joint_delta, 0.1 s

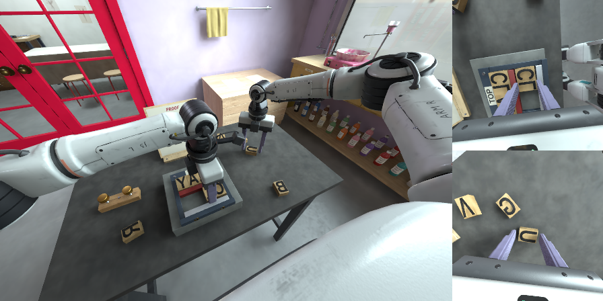R joints 103 45 -123 75 -75 70 65, 544 -348 29, 0 0 -100, -65 -76 0, 64. L joints 86 -2 -87 86 -94 92 -3, 391 -91 79, 0 0 -100, -100 1 0, 49. Torso joints 363. Base. Camera 144 -35 495, 65 -30 -70, -42 -91 0

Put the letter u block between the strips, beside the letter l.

R500500500500500500500478 L499500499501499499500515 B500500500
